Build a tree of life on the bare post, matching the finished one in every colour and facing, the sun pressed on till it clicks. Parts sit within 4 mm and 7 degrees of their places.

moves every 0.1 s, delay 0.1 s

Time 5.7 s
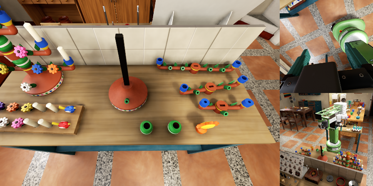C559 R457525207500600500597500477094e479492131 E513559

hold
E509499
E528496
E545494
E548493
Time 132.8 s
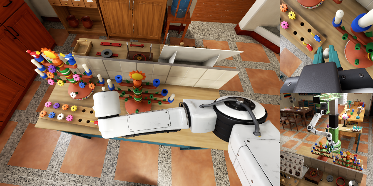C563 R463629301471590532575500566017e560566268 E520563

R555481494499507499500e548491484
R555481495499507499500e547490481
R554482495499508499500e546487480
R555482496499508500500e545486477
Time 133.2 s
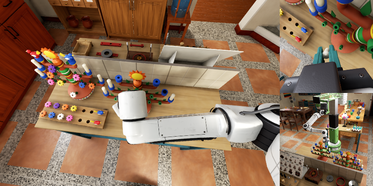C563 R485621299475591534581500558017e580563261 E520563

R555482498499507500500e544484475
R555481500499507499500e541483473
R554481503500508499500e538480473
R554482506500508500500
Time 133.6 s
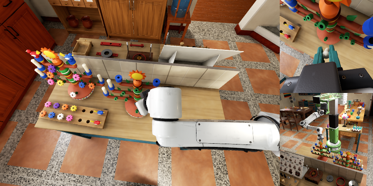C563 R508614298479591536587500549017e598556251 E520563

R553483513500507500500
R549484520500506500500
R537490529500504500500e513480492
R522496535500502500500
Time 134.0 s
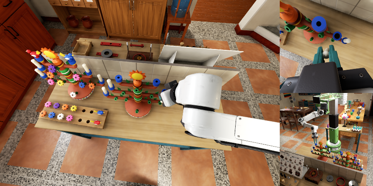C563 R529607304483591538591501541017e612548239 E520563

R507501533501501500500
R499504523
R497503512
R498501504
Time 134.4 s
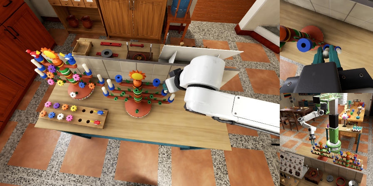C563 R532607316483591538592500539017e611545242 E520563

hold
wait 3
R500501500
R500502499
R499504499
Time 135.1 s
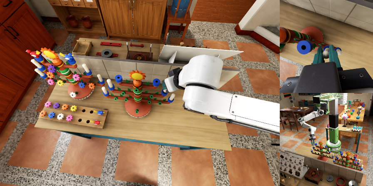C563 R532608316483591539592500539017e610545243 E520563

R499505499
R500505500
R500505500
R500505500
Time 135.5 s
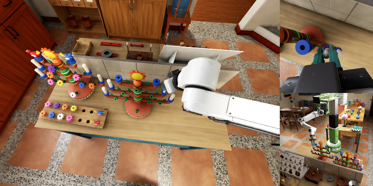C563 R531610316483591538592500539017e610547243 E520563

R500506500
R500506500
R500506500
R500504500
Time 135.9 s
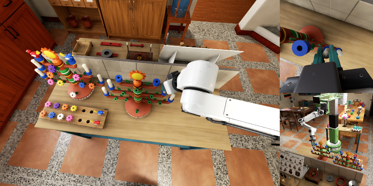C563 R531612316483591539592500539017e609548242 E520563

R500502500
hold
hold
R500500499500500500515
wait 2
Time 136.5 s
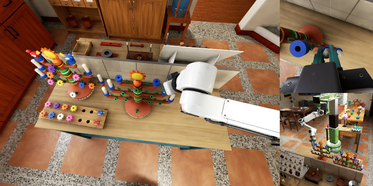C563 R531614316483591539592500539017e609549242 E520563

hold
hold
hold
R500496499
